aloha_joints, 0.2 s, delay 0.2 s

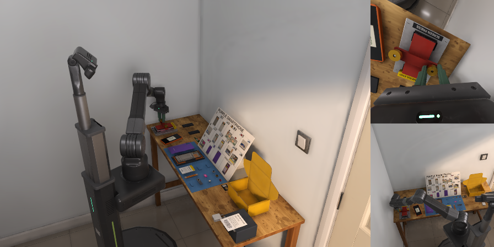R joints -46 68 48 0 64 35, 578 449 61, 0 0 -100, -20 98 0, 26. Torso joints 502. Base. Camera -642 -1240 1195, 57 66 -49, 75 -66 -1
[-0.809, 1.188, 0.839, -0.001, 1.116, 0.612, 0.23, 0.502, 0.000, 0.000, 0.000]

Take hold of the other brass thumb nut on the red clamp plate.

[-0.808, 1.187, 0.840, -0.002, 1.114, 1.456, 0.37, 0.502, 0.000, 0.000, 0.000]
